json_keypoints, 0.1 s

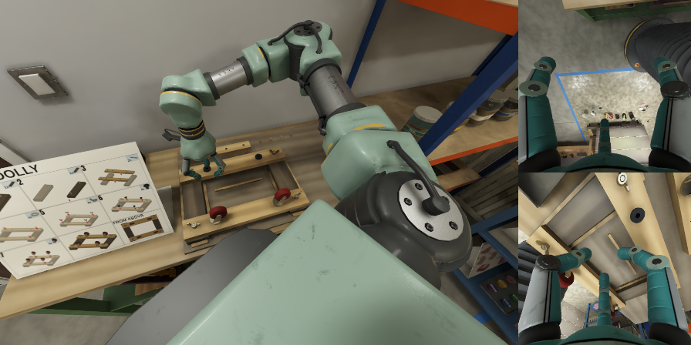R 453 -177 150, 0 0 -100, 0 -100 0, 45, tips 0 -30 146, 27 15 147, -27 15 146. L 347 396 281, 0 0 -100, 0 -100 0, 142, tips 0 82 147, 71 -41 147, -71 -41 147. Base. Head -42 52. Camera 80 -50 604, 45 -42 -79, -68 -74 0
{"right": {"points": [453.6, -176.3, 269.8, 453.2, -143.9, 149.8, 453.0, -209.2, 149.9], "thumb": [0.0, -30.4, 146.3], "index": [26.6, 15.2, 146.7], "middle": [-27.2, 14.7, 146.1]}, "left": {"points": [346.7, 396.6, 401.3, 346.5, 315.3, 281.4, 346.5, 477.4, 281.2], "thumb": [0.0, 82.0, 146.6], "index": [71.1, -41.1, 146.5], "middle": [-71.1, -41.0, 146.5]}, "base": [0.0, 0.0, 0.000], "head": [-0.741, 0.908]}

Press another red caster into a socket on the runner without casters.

{"right": {"points": [516.7, -209.0, 258.6, 503.5, -178.6, 138.7, 529.8, -238.6, 138.5], "thumb": [0.0, -30.0, 146.3], "index": [27.0, 14.8, 146.8], "middle": [-27.8, 15.0, 146.0]}, "left": {"points": [346.8, 396.4, 401.2, 346.7, 315.1, 281.3, 346.7, 477.2, 281.1]}}
